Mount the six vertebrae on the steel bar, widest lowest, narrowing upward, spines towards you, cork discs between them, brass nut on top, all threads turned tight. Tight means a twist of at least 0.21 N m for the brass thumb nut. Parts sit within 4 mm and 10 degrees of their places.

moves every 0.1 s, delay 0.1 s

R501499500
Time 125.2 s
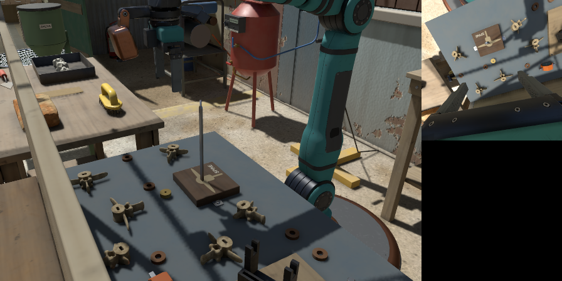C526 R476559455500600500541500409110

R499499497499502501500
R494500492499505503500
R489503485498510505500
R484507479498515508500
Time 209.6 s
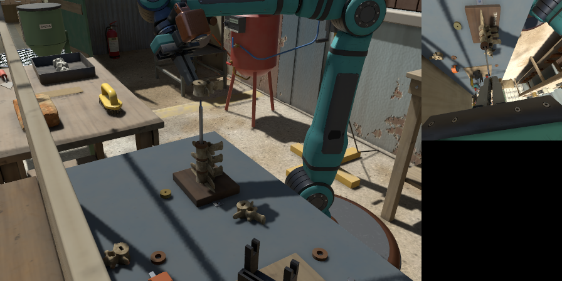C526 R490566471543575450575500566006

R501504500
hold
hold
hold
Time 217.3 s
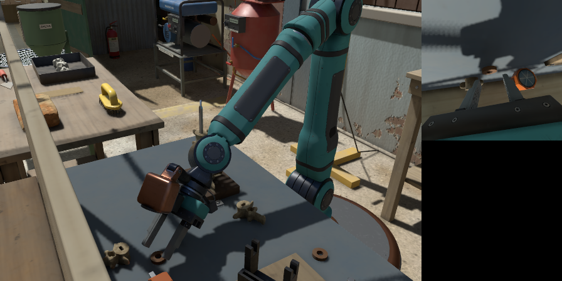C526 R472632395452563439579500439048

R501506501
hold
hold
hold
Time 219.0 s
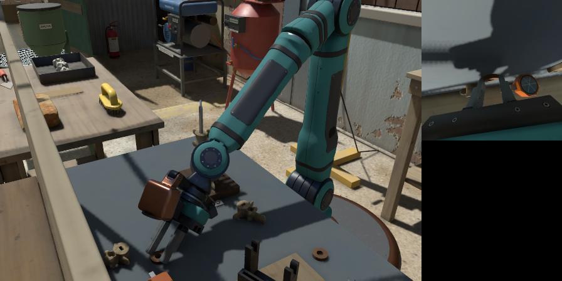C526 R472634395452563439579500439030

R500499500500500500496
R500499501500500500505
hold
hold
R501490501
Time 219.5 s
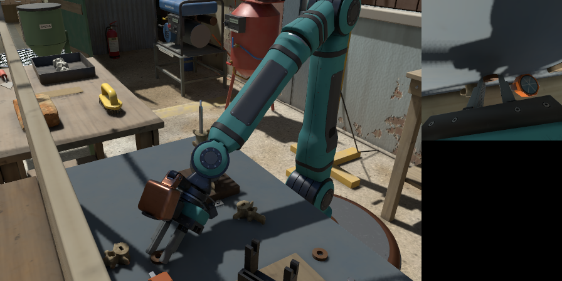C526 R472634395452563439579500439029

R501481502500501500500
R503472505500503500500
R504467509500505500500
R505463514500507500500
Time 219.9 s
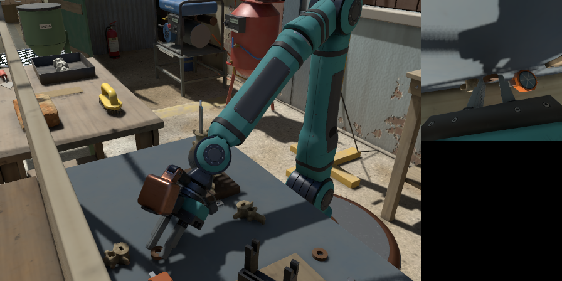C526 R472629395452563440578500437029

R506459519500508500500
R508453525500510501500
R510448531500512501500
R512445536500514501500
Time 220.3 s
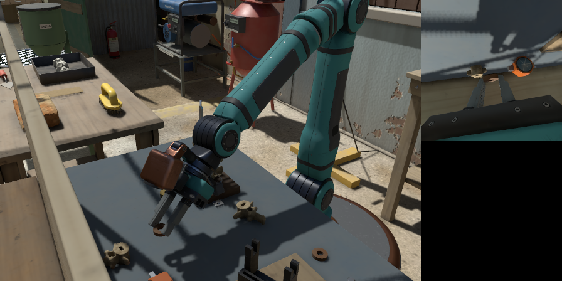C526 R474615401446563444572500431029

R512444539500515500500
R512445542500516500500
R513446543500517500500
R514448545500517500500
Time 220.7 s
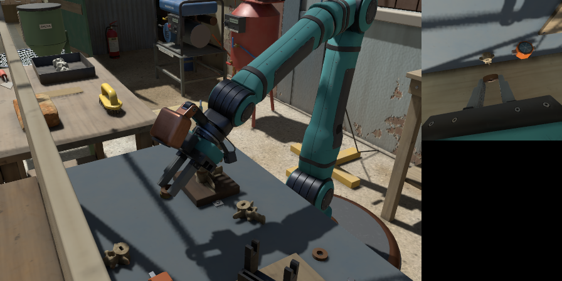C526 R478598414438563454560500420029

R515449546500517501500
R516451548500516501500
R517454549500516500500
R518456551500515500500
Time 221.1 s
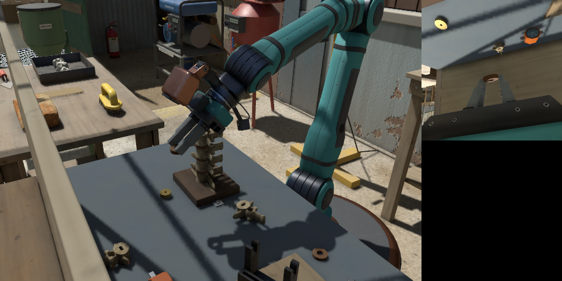C526 R482582429430563466544500410029

R518459552500515500500
R518465552501514500500
R517471551501513500500
R516480546501511500500
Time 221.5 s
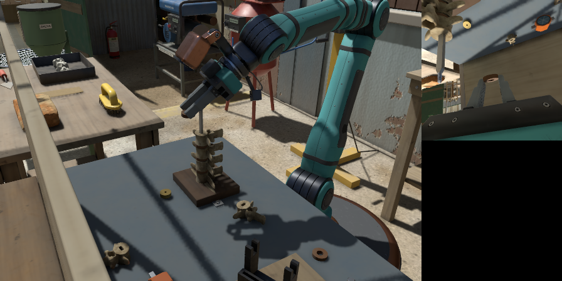C526 R488569446426563478529500404029

R514488541500509500500
R512496534500507500500
R509503528500505500500
R506508518
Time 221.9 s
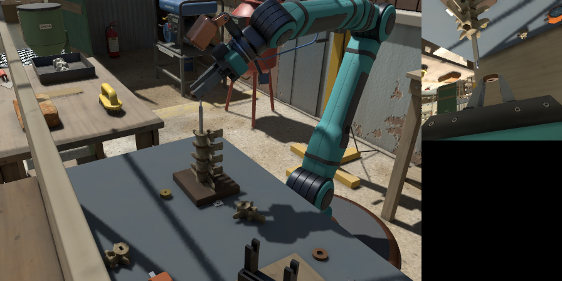C526 R492565459424563485519500402029

R503510509500502500500
R502508503
hold
hold
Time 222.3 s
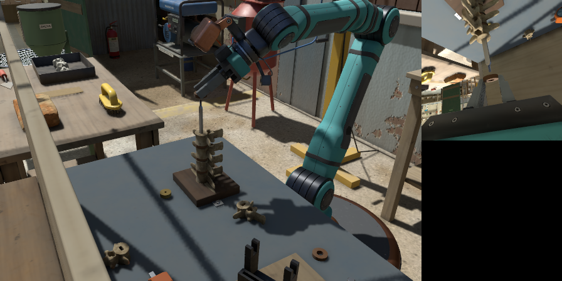C526 R493568462423563487517500401029

hold
R500506499
R500513499501500500500
R500520499
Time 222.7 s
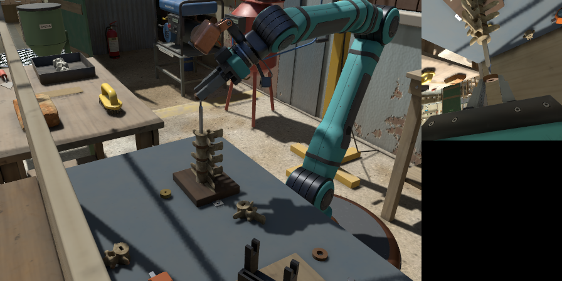C526 R493570462423563487517500401029

R500525500
R500529500
R501533500
R501536500
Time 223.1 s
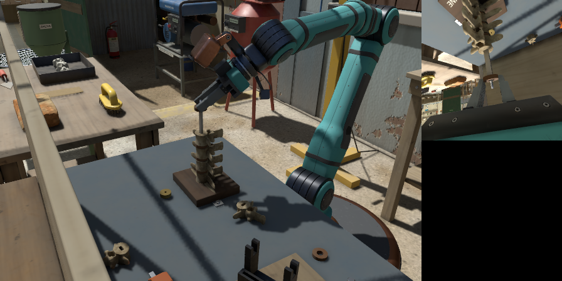C526 R493579462423563487517501401029

R501536500
R501530500
R501524500
R501516500
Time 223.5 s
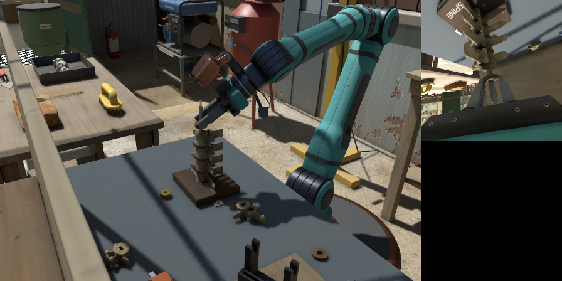C526 R493590462423563487517501401029

R500509500
R500504500
R500501500500500500513
hold
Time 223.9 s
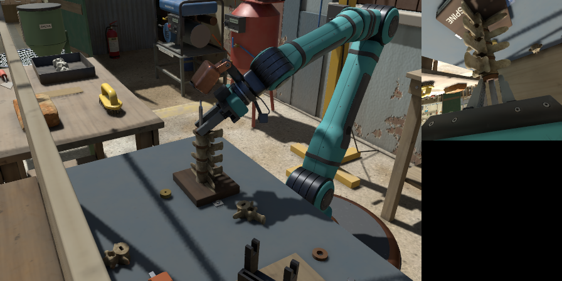C526 R493592462423563487517500401035

hold
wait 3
R509494501
R517488501500501500500
R526482497500505500500
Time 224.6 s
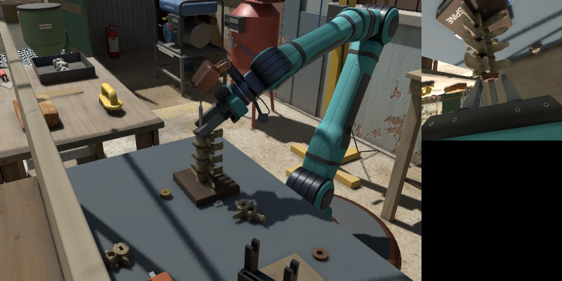C526 R494592462423563487517501401042

R531481492500509500500
R532486484500513500500
R531492477500515499500
R529499471500517499496
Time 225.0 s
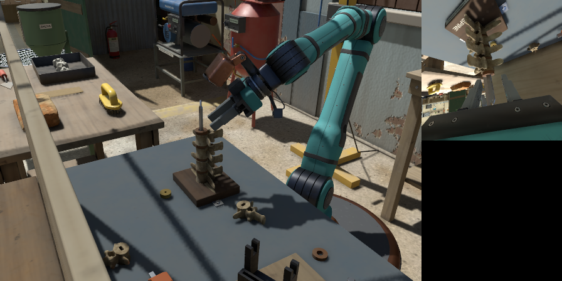C526 R504586460422563495507500400042

R529507466500519499500
R530514462500522499496
R529522460500524499500
R528528460500525499496
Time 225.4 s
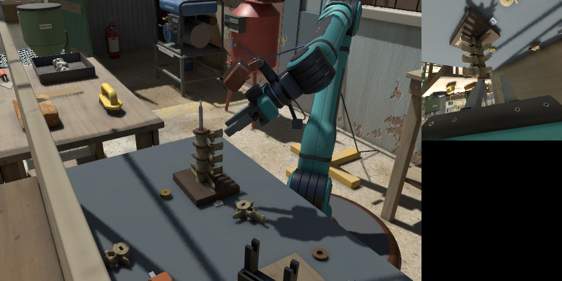C526 R513589449424564511485500401035

R526533461500525499500
R525536463500525499496
R523540466500525499500
R522542468500525499500
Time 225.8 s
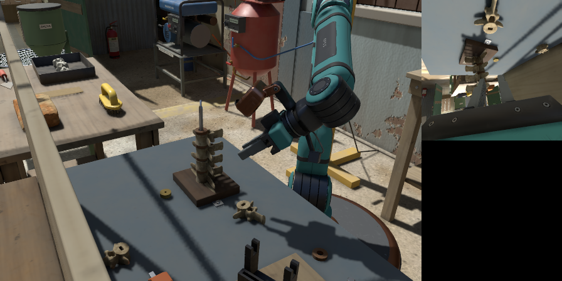C526 R521599437430564531459500409027

R520542472500522499500
R517539476500519499500
R513531483500514499500
R509522489499510499500
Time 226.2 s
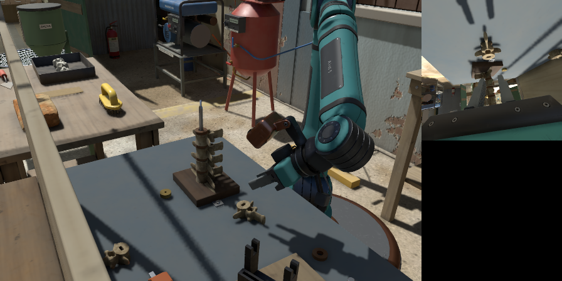C526 R528613428440565547438500421027

R505512495
hold
hold
hold
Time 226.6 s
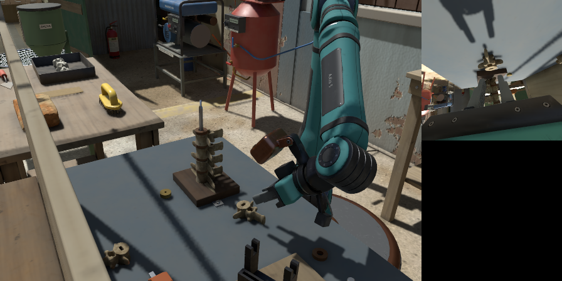C526 R529617425444566550433500426027

R500509501
R500519501
R500529501
R500532501
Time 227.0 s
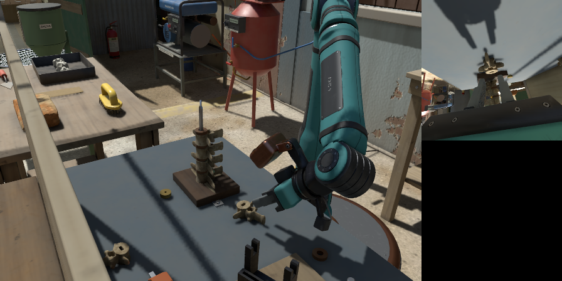C526 R529622425444566550433500426027

R501530501
R501525501500500500500
R501518502
R500511501
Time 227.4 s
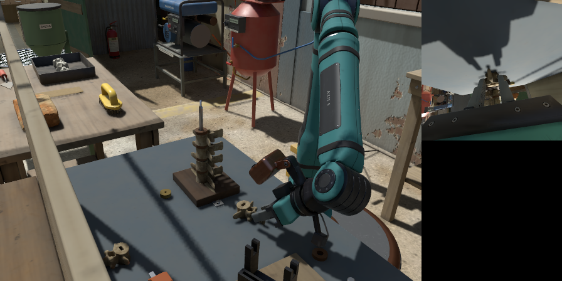C526 R529631425444565551433500426027

R500505501
hold
hold
R501499501500500500473
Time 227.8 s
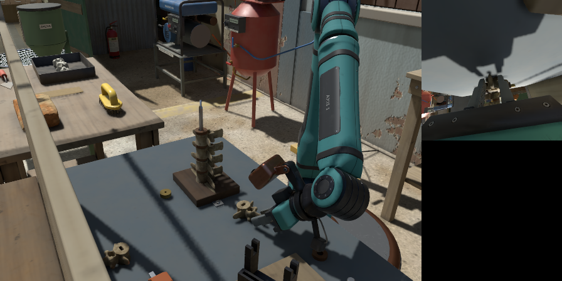C526 R529633425444565551433500426027

hold
hold
hold
hold
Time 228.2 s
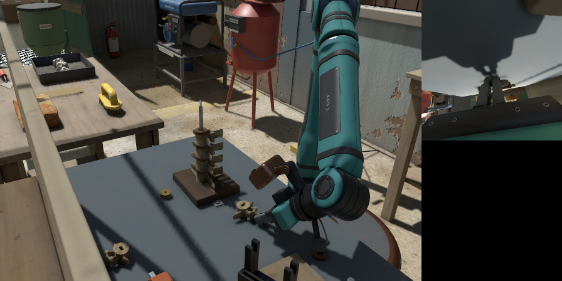C526 R529633426444565551433500426006

hold
hold
hold
R500499502
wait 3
R500488502500499500500
R500477503500497500500
R498460506500491500500
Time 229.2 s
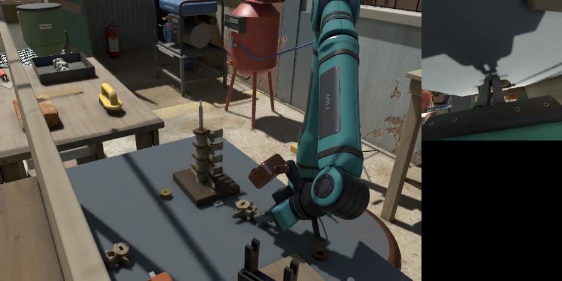C526 R529630426443565550434500425006

R496448510500485500500
R493440514499480500500
R492437517499477500500
R491438519499475500500
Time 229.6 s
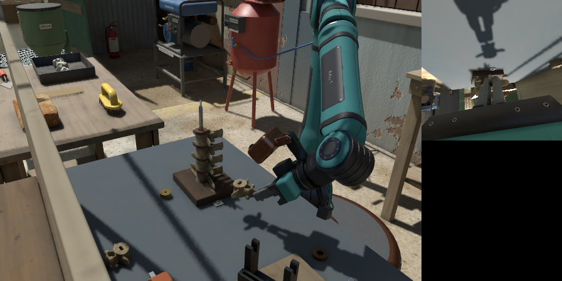C526 R527613429435566538450500414006

R490440520500475500500
R489442521500475500500
R489444522500475500500
R488445523499475500500
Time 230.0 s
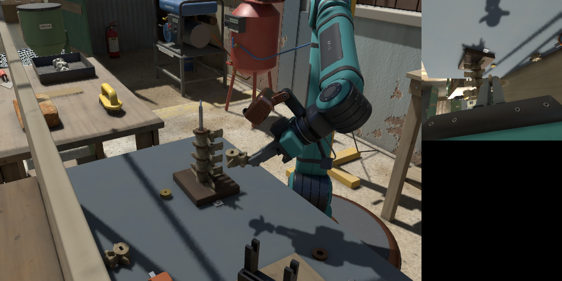C526 R523594435428567519476501403006

R488447525499475500500
R487448527499475500500
R486450528500475501500
R485453529500476501500
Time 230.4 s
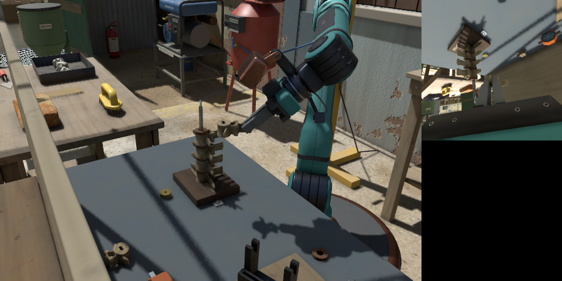C526 R519578444427568497504500400006

R485457530500477501500
R485463530499480501500
R485471529499483501500
R485478528500485500500
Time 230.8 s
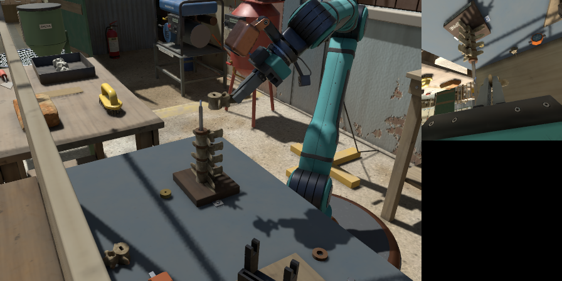C526 R513565453429568480528500404006

R485485527500487500500
R486491527500488500500
R486497526500489501500
R487503525500490501500
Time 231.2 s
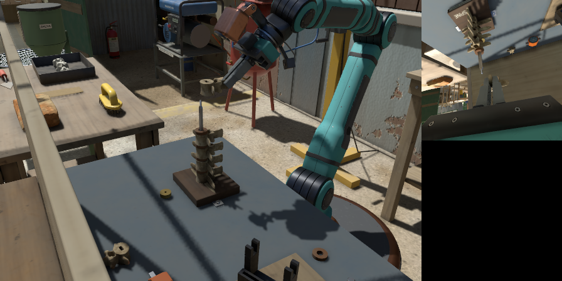C526 R508562462434568469541499409006

R488508522500491501500
R491512516500493501500
R494514509
R497511504
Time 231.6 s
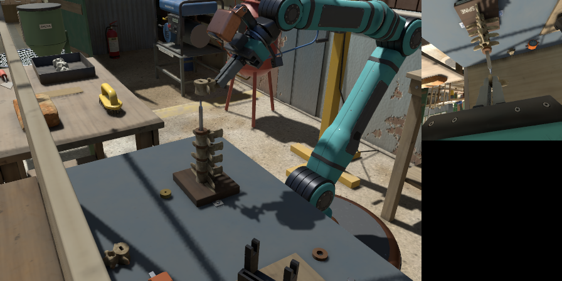C526 R505565468436567464549500413006

hold
hold
hold
hold
hold
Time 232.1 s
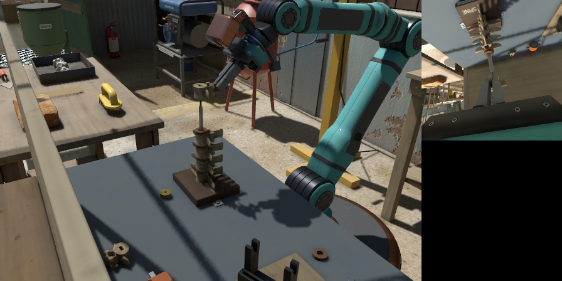C526 R505567468436567464549500413006

hold
R500500499
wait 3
R499504499500500499500
R499508499500499499500
R499510499
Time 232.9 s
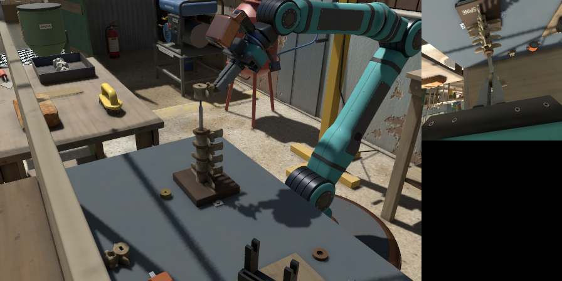C526 R505568468436568464549500413006

R499509500
R500506500
hold
hold
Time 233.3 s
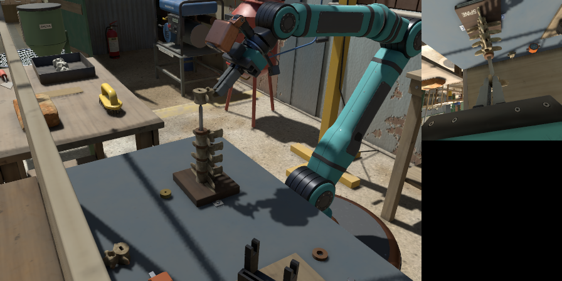C526 R505570468437568463550500413006

hold
R499505500
R499510500
R500514500
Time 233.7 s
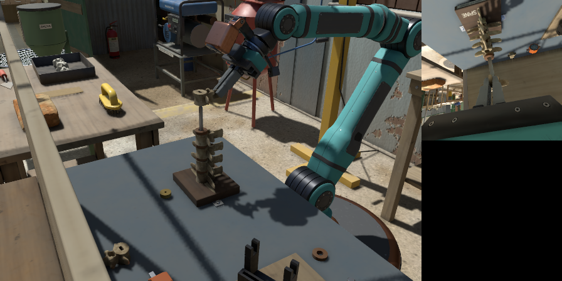C526 R505572468437568463550500413006

R500516500
R500518499
R500522499
R499526499
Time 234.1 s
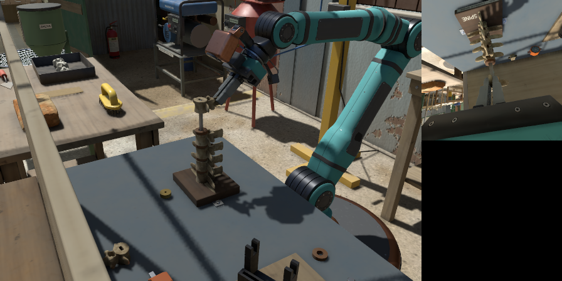C526 R505578468437568463550500413006

R499529500
R499528500
R499522499
R499515499
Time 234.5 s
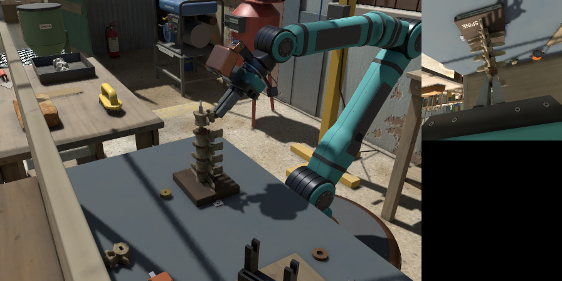C526 R505586468437568463550500413006

R499509499
hold
R499502499501500500514
hold
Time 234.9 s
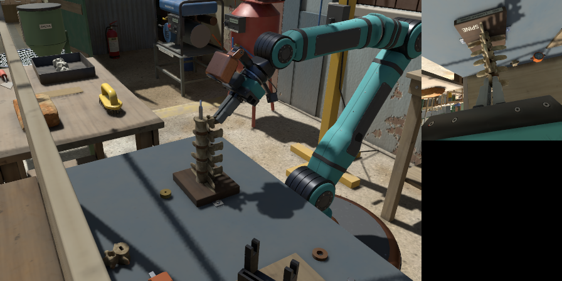C526 R505589468436568463550500413016

hold
hold
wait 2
R507494504
R515488508
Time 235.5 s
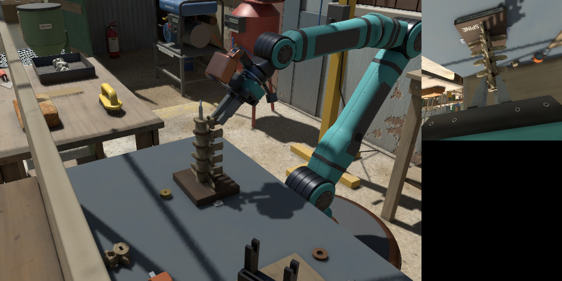C526 R504589468437568464550500413020

R524482509499499500500
R529481506499498500500
R533484498
R534490489500497500500
